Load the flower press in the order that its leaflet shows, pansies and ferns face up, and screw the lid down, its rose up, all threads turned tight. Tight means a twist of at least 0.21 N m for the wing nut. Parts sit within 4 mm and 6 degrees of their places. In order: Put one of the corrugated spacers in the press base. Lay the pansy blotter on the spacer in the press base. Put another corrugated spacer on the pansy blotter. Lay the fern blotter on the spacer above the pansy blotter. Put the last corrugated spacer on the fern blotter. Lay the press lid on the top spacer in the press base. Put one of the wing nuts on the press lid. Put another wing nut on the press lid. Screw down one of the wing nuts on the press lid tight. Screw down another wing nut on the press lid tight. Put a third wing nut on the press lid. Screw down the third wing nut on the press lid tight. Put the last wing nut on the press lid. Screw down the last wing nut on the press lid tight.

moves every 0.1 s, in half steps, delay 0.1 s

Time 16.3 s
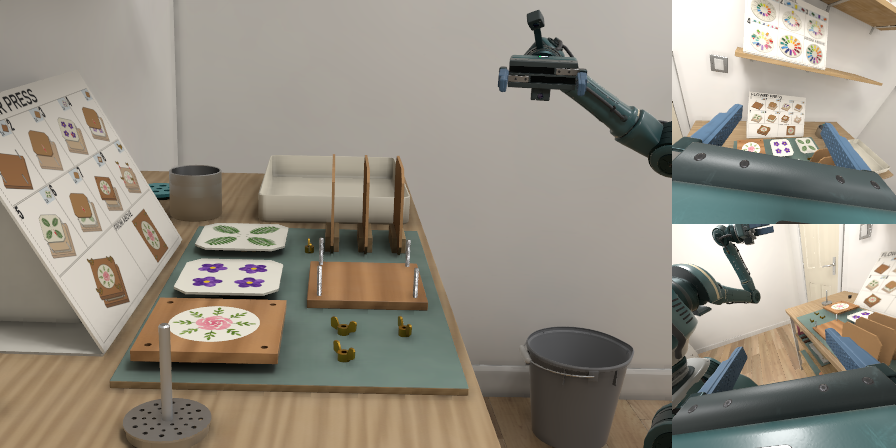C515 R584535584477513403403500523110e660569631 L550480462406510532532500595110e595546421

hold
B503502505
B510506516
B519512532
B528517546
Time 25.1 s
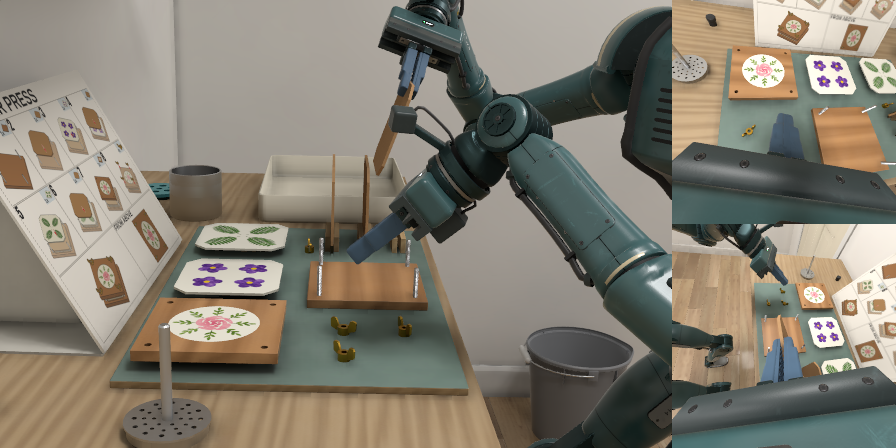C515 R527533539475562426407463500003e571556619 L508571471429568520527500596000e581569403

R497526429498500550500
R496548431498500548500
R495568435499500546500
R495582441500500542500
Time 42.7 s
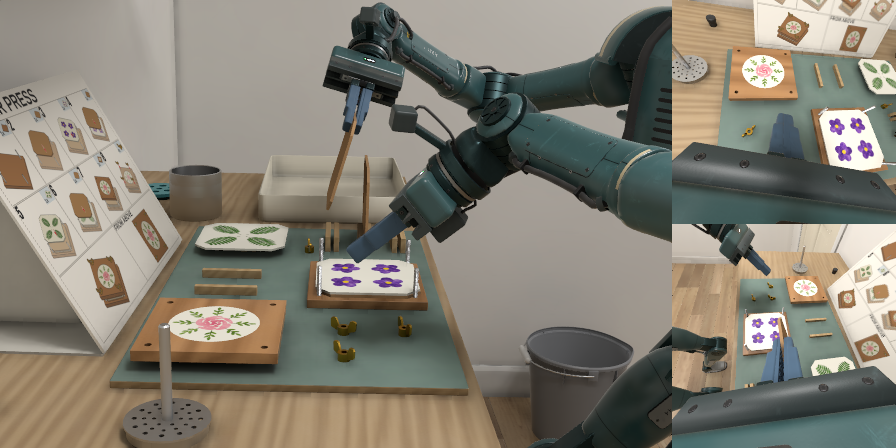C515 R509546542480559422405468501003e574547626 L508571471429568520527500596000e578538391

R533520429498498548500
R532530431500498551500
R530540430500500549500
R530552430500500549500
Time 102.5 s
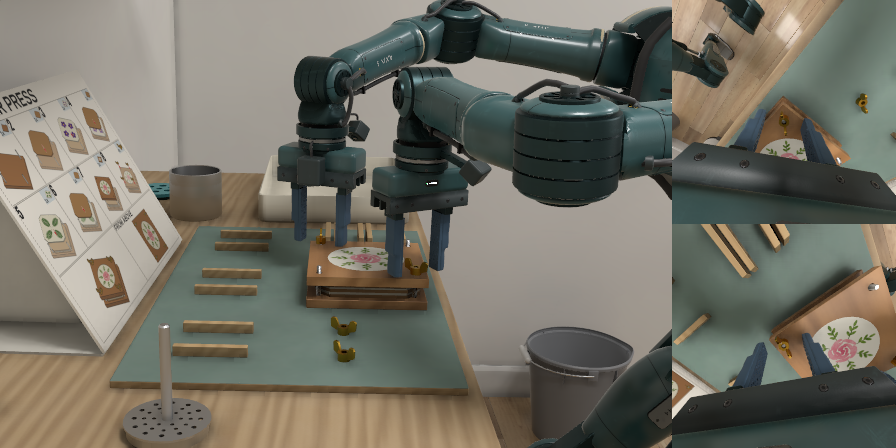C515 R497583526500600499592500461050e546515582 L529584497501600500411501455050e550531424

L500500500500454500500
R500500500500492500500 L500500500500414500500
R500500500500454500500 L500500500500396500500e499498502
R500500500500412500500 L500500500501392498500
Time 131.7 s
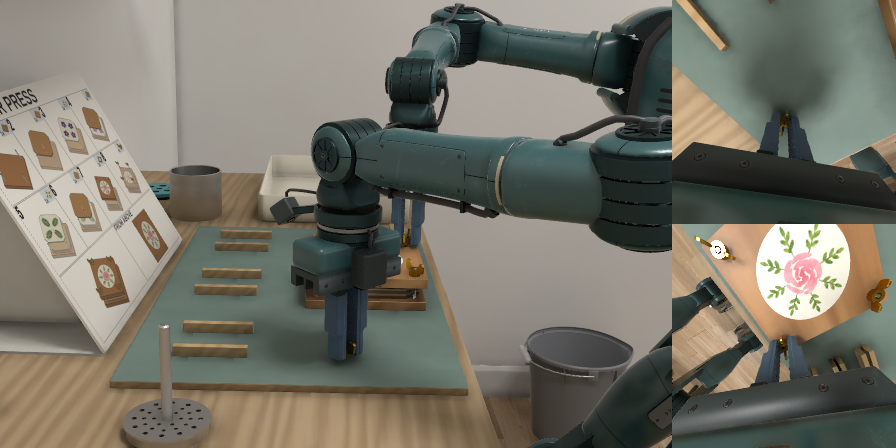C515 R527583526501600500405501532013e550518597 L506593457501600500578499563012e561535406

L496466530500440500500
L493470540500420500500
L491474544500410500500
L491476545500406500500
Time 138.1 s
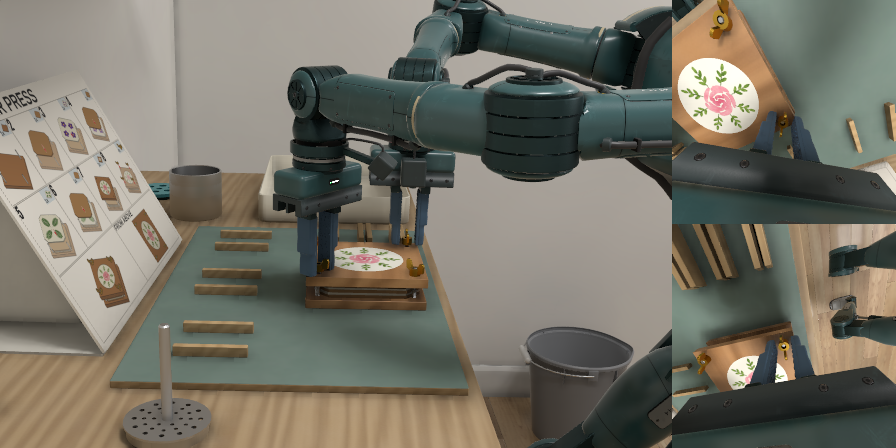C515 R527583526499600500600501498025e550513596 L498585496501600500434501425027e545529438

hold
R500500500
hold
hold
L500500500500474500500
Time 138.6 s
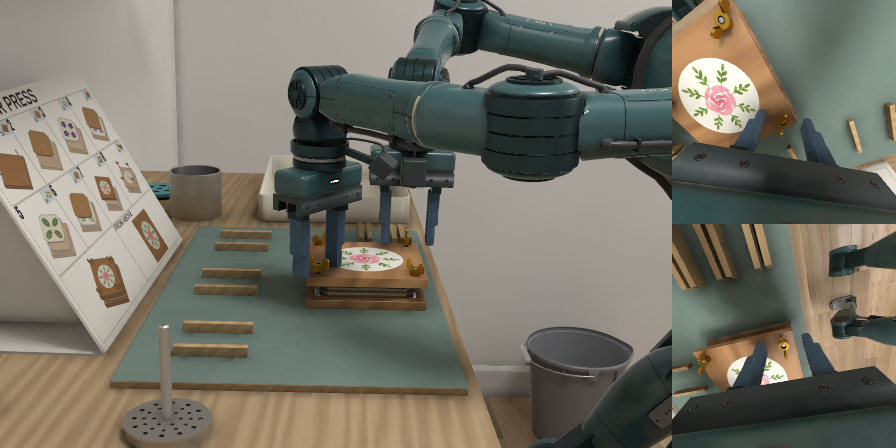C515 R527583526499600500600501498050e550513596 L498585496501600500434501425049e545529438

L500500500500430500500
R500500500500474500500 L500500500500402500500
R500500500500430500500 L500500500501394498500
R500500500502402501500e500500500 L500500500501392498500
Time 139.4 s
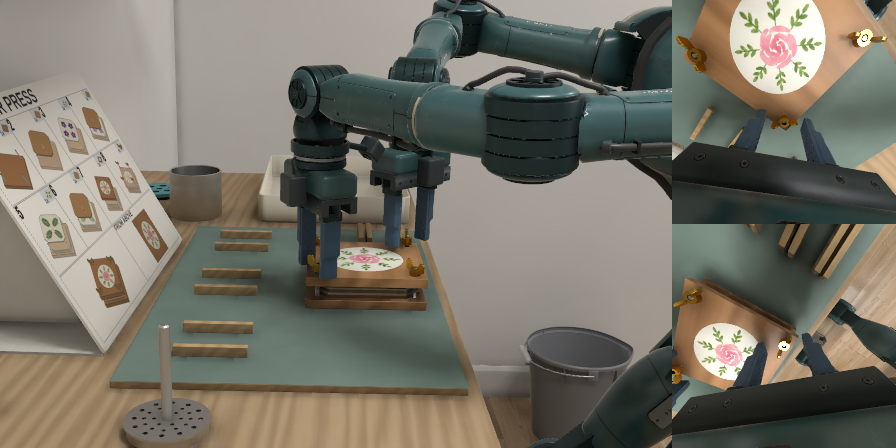C515 R527583526500600500558500581050e550515596 L498585496501600500562500421049e545530438

R500498500499392502500 L500500500500392500500
R500500500502390501500 L500500500500392500500
R500502500502392501500 L500502500500392500500
R500500500500392500500e500500500 L500502500500392500500
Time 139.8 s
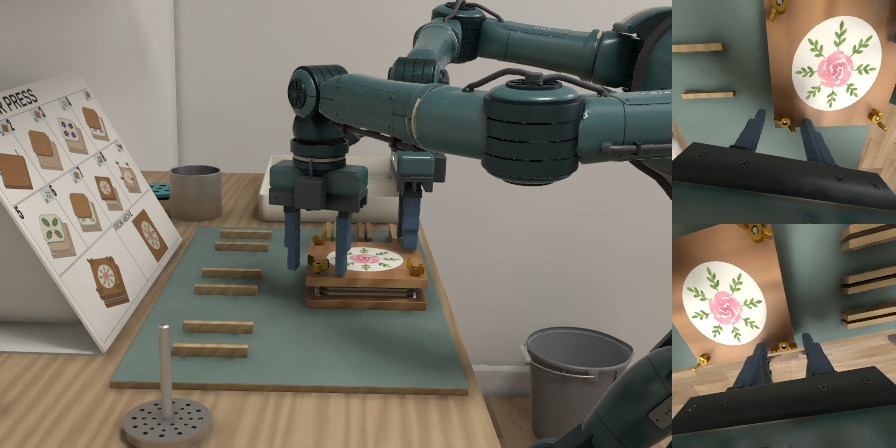C515 R527583526500600500489500599050e550517596 L498585496501600500598499482049e545530438

R499500502500392500500 L502500501501392498500
R500500500500390500500 L500498500501390498500
R500500500500392500500 L498500499500392500500
R500500500500392500500 L500500500498392499500
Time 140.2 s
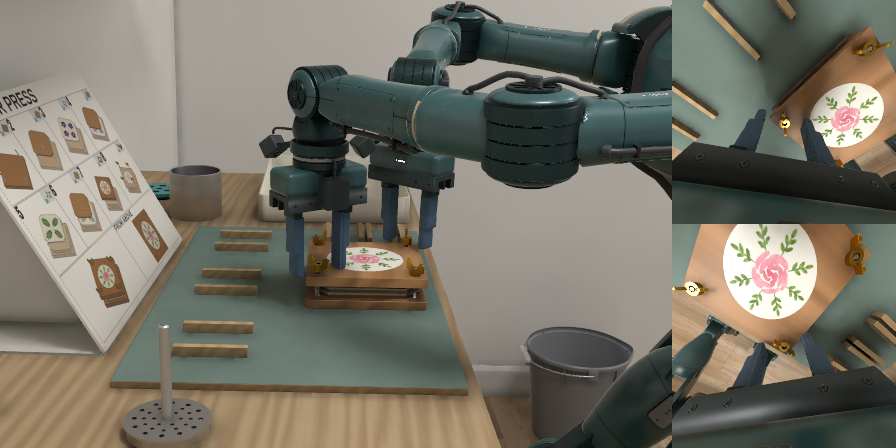C515 R527583526499600500419500559050e550518597 L498585496501600501579499561049e546531438

R500500500502392501500 L500500500500392500500
R500500500502392501500 L500500500500392500500
R501500498500392500500 L500500500500392500500
R500500500500392500500e500500500 L500500500500392500500
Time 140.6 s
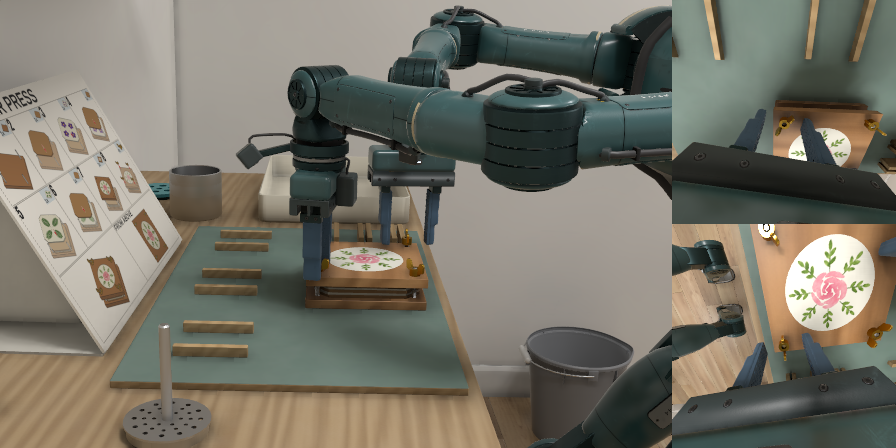C515 R527583526499600500402499480050e550519597 L498585496501600500509499600049e546531438

R500500500500392500500 L502500501501392498500
R500500500502390501500 L500500500501392498500
R500502500502392501500 L500502500498392499500
R500500500501392498500 L500500500498390499500
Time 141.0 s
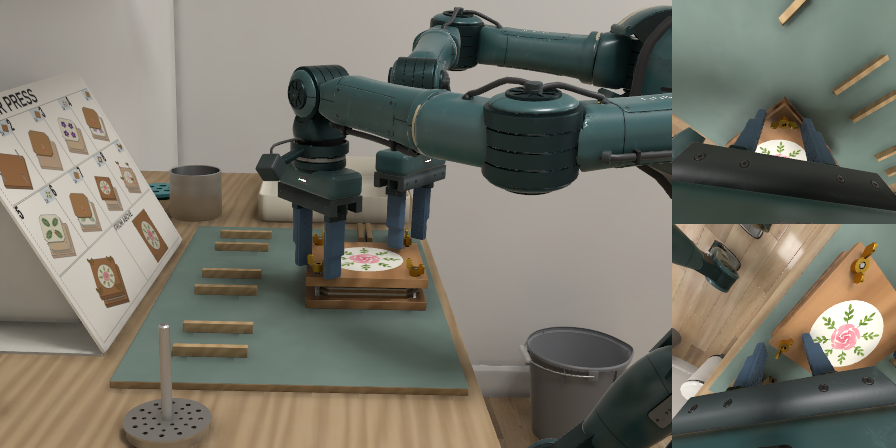C515 R527583526499600500449499414050e550520597 L498585496501600501433500574049e546532438

R500500500501392498500 L500500500500390500500
R500500500502390501500 L500500500500392500500
R500500500501390503500 L500500500501392498500
R500500500500392500500e501498503 L500500500500416500500
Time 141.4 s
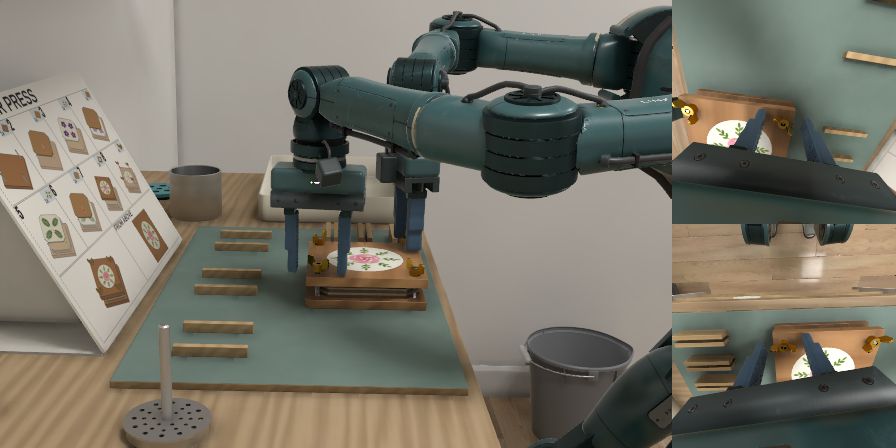C515 R527583526500600500529500404050e550521597 L498585496501600500400501500049e546533438

R500500500501392498500 L500500500500460500500
R500500500500416500500
R500500500500462500500 L500496500
R500500500502490501500
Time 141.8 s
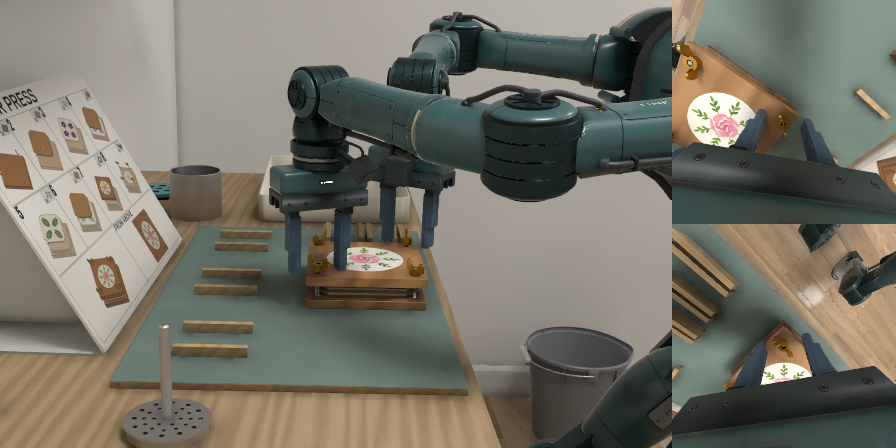C515 R527583526500600499587500450050e550522597 L498585496501600500408501462049e546534438

hold
hold
hold
R500500500500500500460 L500500500500500500460
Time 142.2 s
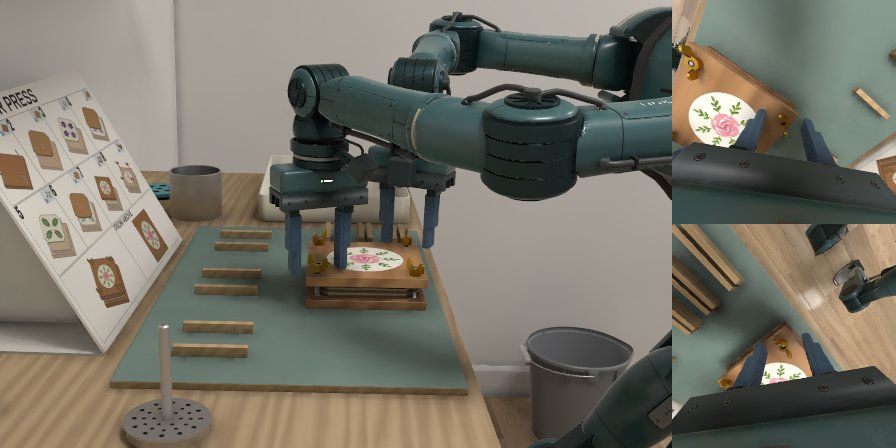C515 R527583526499600500589501454050e550522597 L498584497501600500408501462049e546534438

R500500500500500500460 L500500500500500500460
R500500500500500500460 L500500500500500500460
R500500500500500500465 L500500500500500500463
hold
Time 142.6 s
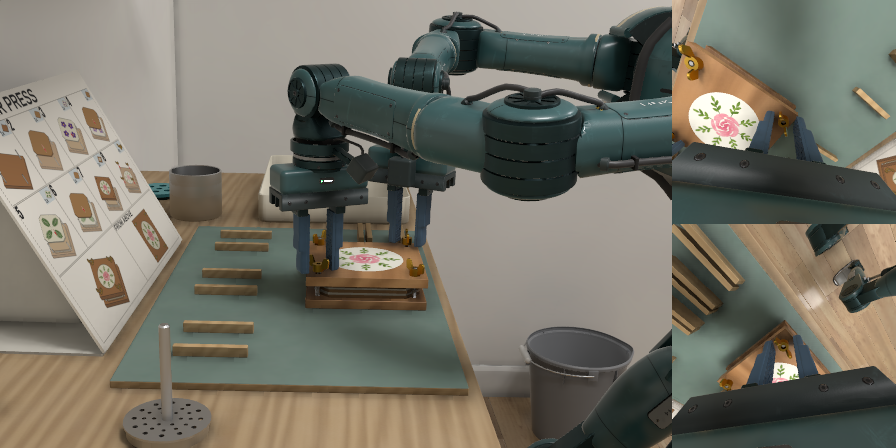C515 R527583526499600500589501455017e550522597 L498584497501600500408501462019e546534438

hold
hold
hold
R500500500500528500500
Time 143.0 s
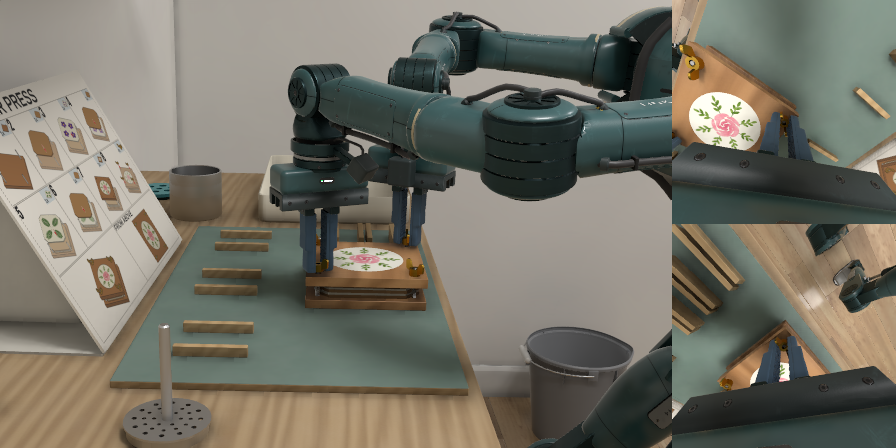C515 R527583526499600500589501455012e550522597 L498584497501600500408501462012e546534438

R499500502500576500500
R500500500500606500500 L498500499500528500500
R500500500500616500500e501492503 L499500497500574500500
R500500500498618499500 L499500497500606500500
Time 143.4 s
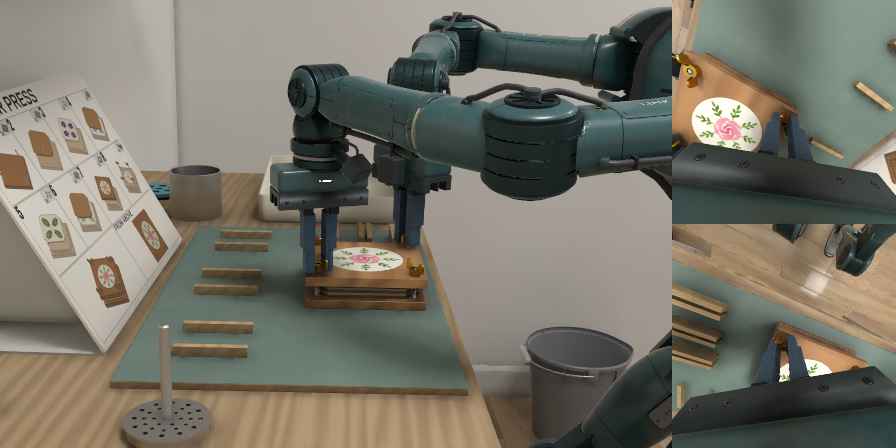C515 R527583526500600500548501412012e550522597 L498584497501600500402501478012e546533438

R501500503500616500500 L499500497500616500500
R501500503500616500500 L499500497500618500500
R502500501500616500500e501492503 L499500497500618500500
R500500500500618500500 L499500497500618500500
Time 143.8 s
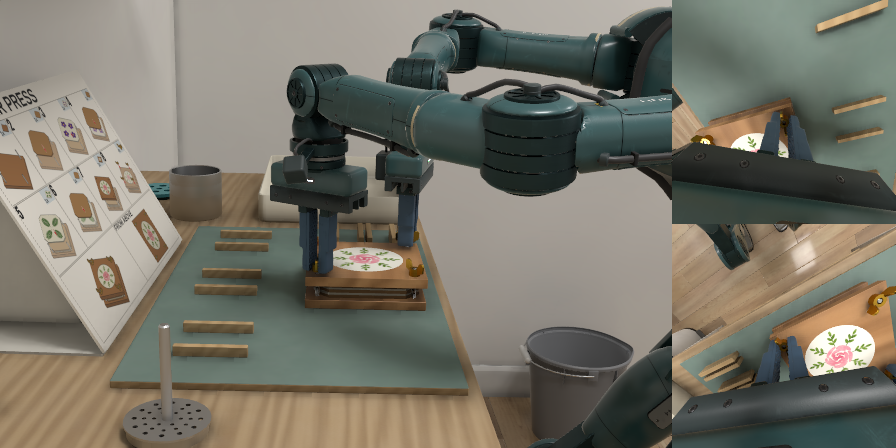C515 R527583526500600500462500408012e550521597 L498584497502600500421501561012e545533438

R500500500500618500500 L499500497500616500500
R501500503499618502500 L500500500500618500500
R501500503499618502500e502488501 L500500500502618501500
R502500501500616500500 L500500500502618501500
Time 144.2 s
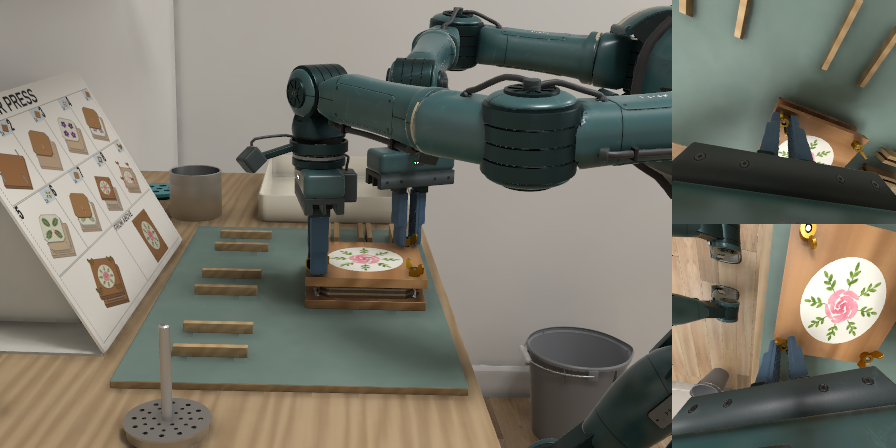C515 R527583526500600500404500472012e550520597 L498584496501600500497500600012e545531439

R500500500500616500500 L498500499500618500500
R500500500500618500500 L498500499500618500500
R500500500500618500500 L501500498500618500500
R499500502500618500500e501490498 L501500498500616500500
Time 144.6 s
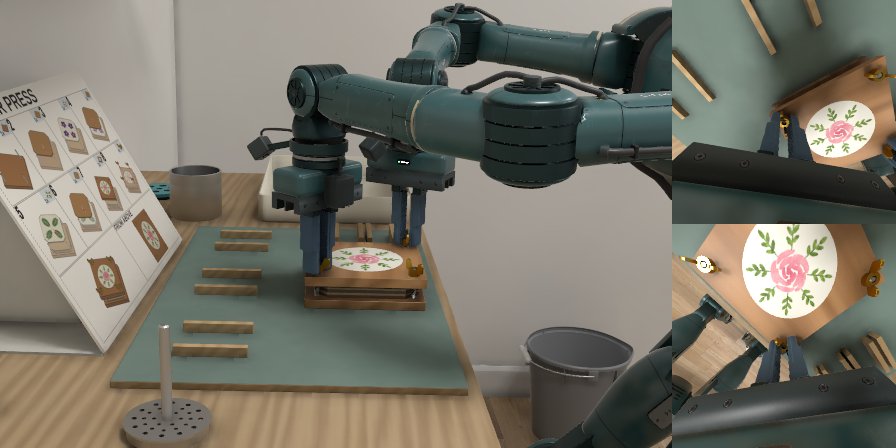C515 R527583526500600500418500557012e550518597 L498585497501600499577500564012e545531439

R499500502500618500500 L500500500500616500500
R499500502500616500500 L500500500502616501500
R500500500500616500500 L500500500502618501500
R500500500500618500500 L500500500500618500500
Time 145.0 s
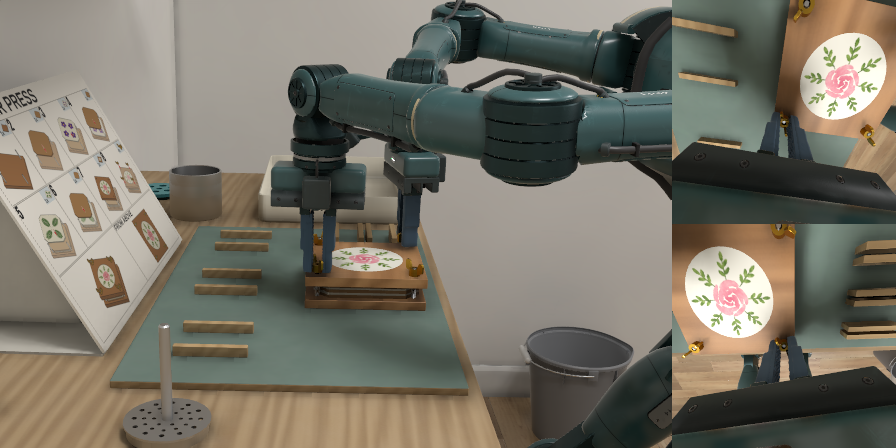C515 R527583526500600499493501600012e550516596 L498585496501600500598499481012e545530438

R500500500500618500500e502486501 L500500500500616500500
R499500502500616500500 L500500500500616500500
R499500502500616500500 L500500500500618500500
R499500502500618500500 L500500500500618500500
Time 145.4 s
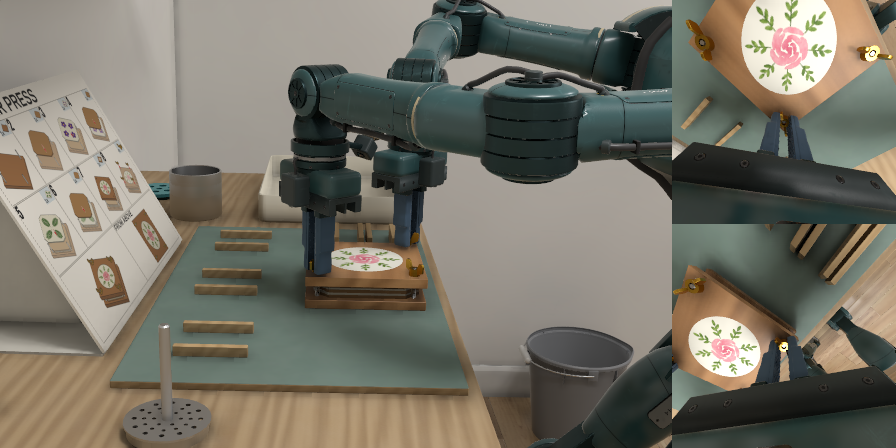C515 R527584526500600500580500559012e550514596 L498585496501600500536500407012e545530438

R500500500500618500500 L498500499500618500500
R500500500500590500500e501486496 L498500499500618500500
R502500501500544500500 L500500500500616500500
L500500500500590500500
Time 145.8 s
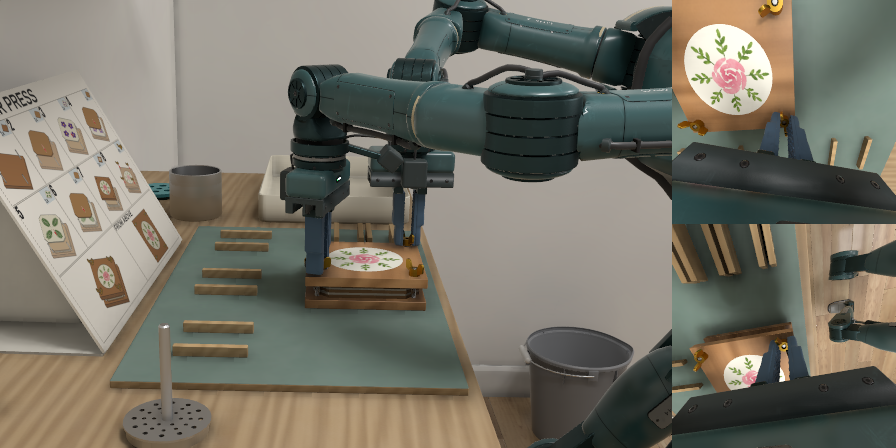C515 R527584526500600500600500501012e550512595 L498585497501600500459500409012e545529438

L500500500500542500500
hold
hold
R500500500500498500538 L498500499500500500538
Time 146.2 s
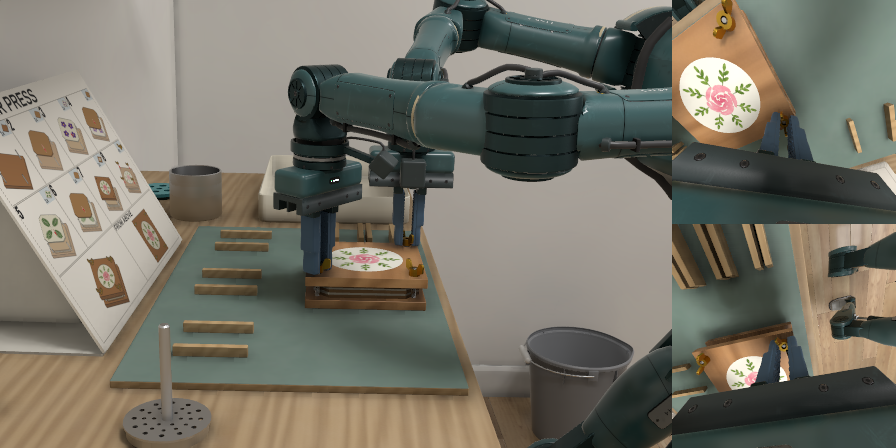C515 R527584526500600500600500499012e550512595 L498585497501600500435500424012e545529438

hold
L500500500
R500500500
hold
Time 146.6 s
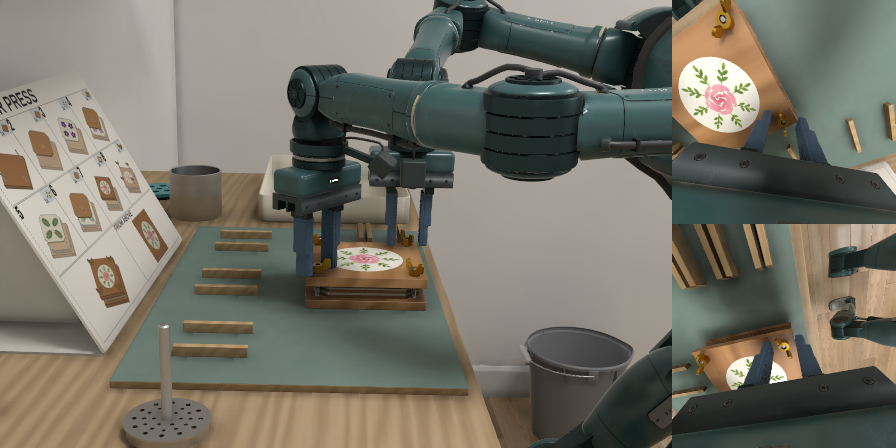C515 R527584526500600500600500499036e550512595 L498585496501600500435500424039e545529438

hold
L500500500500492500500
L500500500500454500500
R500500500500494500500 L500500500500414500500
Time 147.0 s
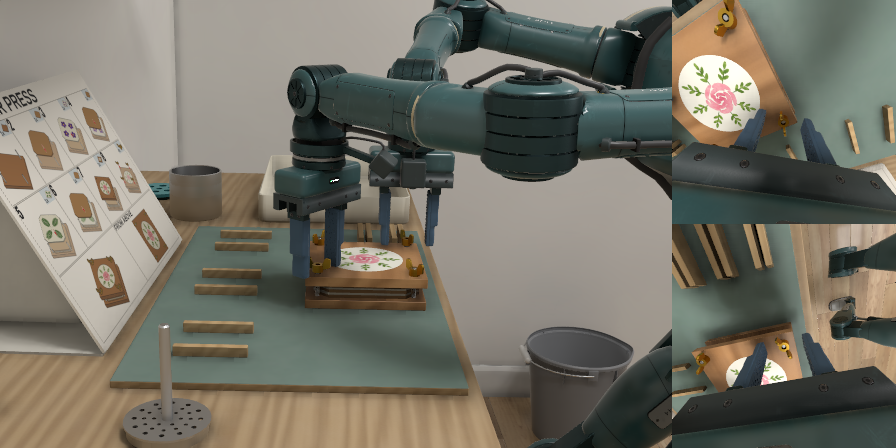C515 R527584526500600500600500499050e550512595 L498585496501600500441500420050e545529438

R500500500500454500500 L500500500500396500500
R500500500500412500500 L502500501500392500500
R500500500500396500500 L502500501501392498500
R500500500502392501500 L500500500501390498500
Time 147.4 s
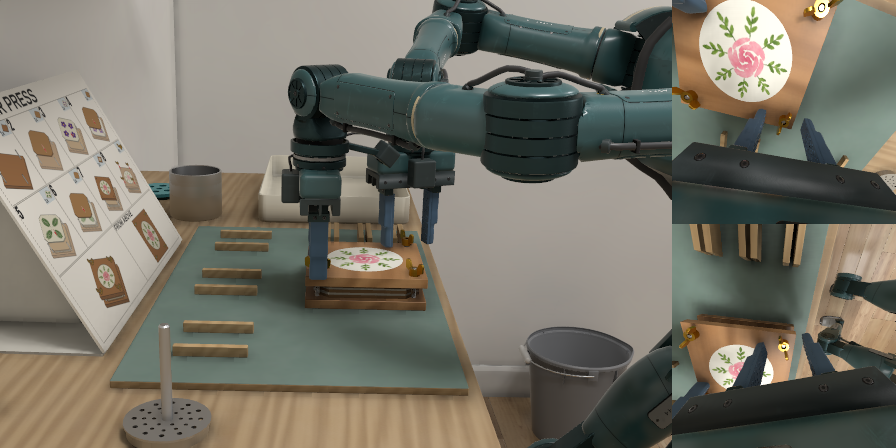C515 R527584526500600499590500543050e550513596 L498585496501600500515500401050e545530438

R500500500502392501500 L500500500500392500500
R500500500500392500500 L500500500500392500500
R499500502500390500500 L500500500500390500500
R500500500500392500500 L500502500500392500500
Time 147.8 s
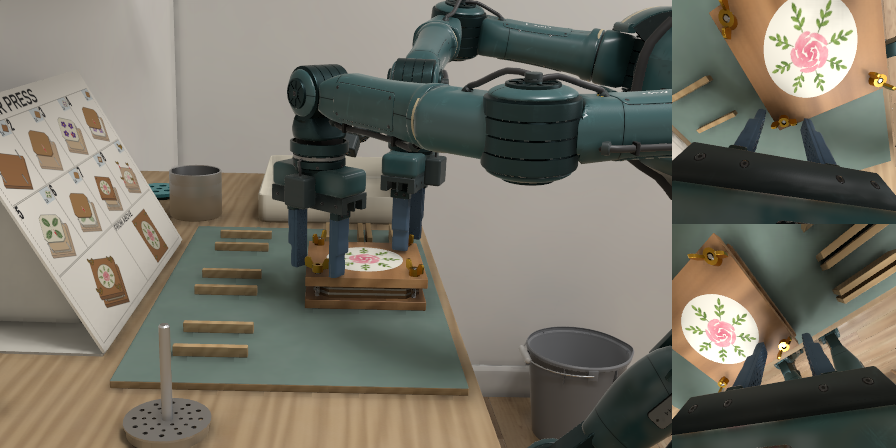C515 R527583526500600500530500596050e550515596 L498585496501600500583499444050e545530438

R500500500500392500500e500500500 L500502500500392500500
R500500500500392500500 L500500500500392500500
R500500500500390500500 L500500500500390500500
R500500500500392500500 L500500500500392500500
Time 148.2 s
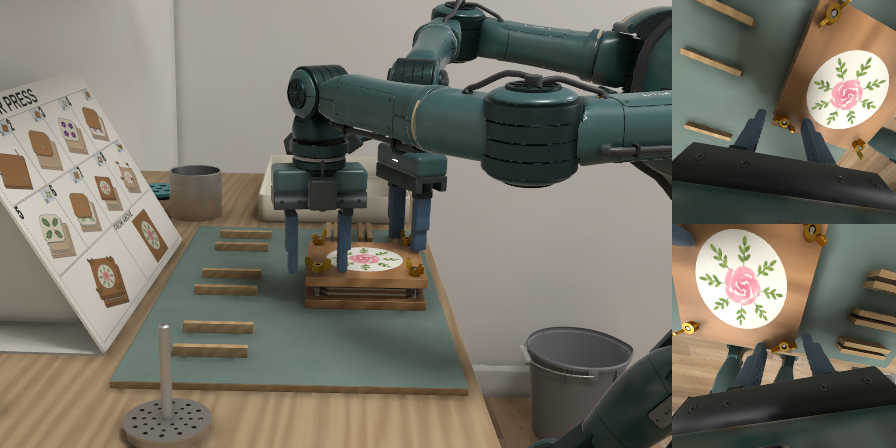C515 R527584526500600500449500586050e550516596 L498585496501600500597499524050e545531438

R500500500500392500500 L500500500500392500500
R500500500500390500500 L500500500500390500500
R500500500502392501500 L500500500500392500500
R500500500502392501500 L500498500500392500500
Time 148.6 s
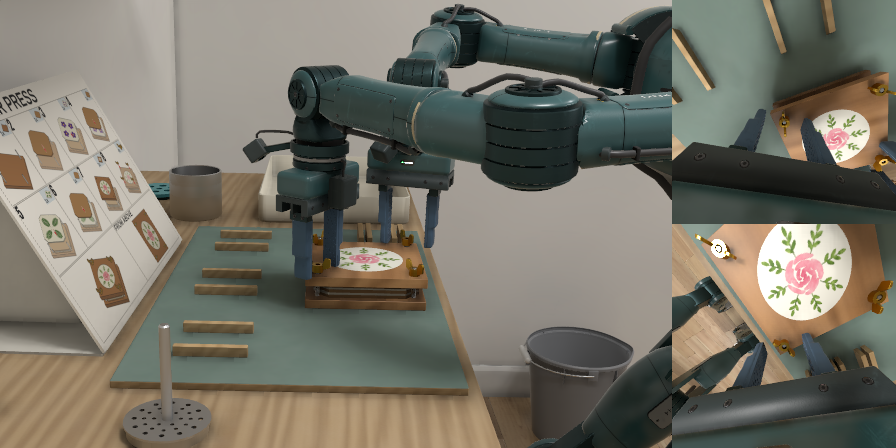C515 R527584526500600500402500521050e550518597 L498585496501600500548499588050e546531438

R501500498500390500500e500500500 L500500500500392500500
R500500500500392500500 L500500500501392498500
R500500500500392500500 L500500500501392498500
R500500500500392500500 L500500500500392500500
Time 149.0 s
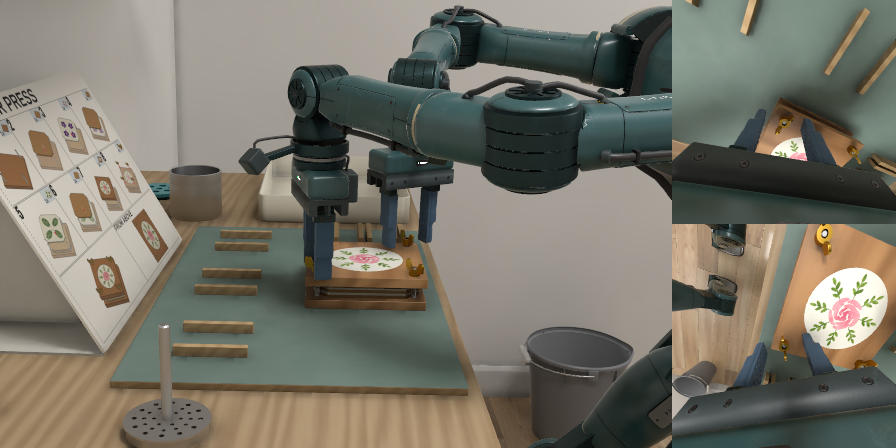C515 R527584526499600500419499442050e550519597 L498585496501600501468500595050e546532438

R500500500500392500500 L500500500498390499500
R500500500502392501500 L500500500501392498500
R500500500502392501500 L500500500500392500500
R500500500502390501500e500498500 L500500500500390500500
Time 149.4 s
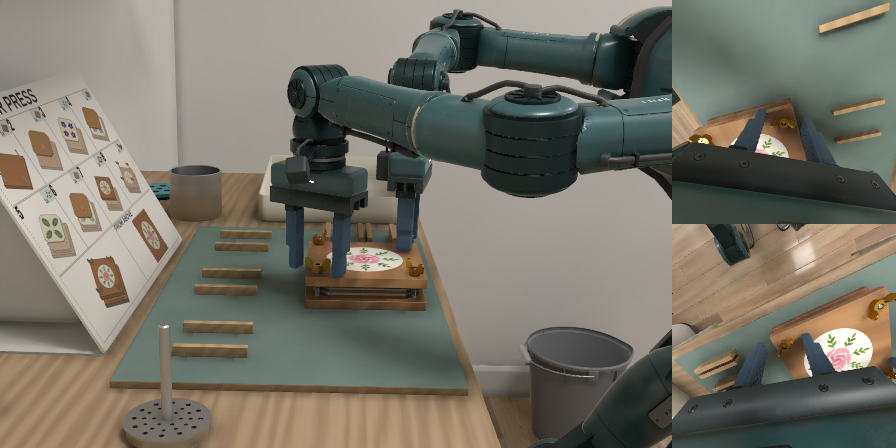C515 R527584526499600500488500401050e550521597 L498585496501600501408501540050e546533438

R500500500500390500500 L500500500500390500500
R500500500501392498500 L500500500501400498500
R500500500502392501500 L500500500501438498500
R500500500502400501500
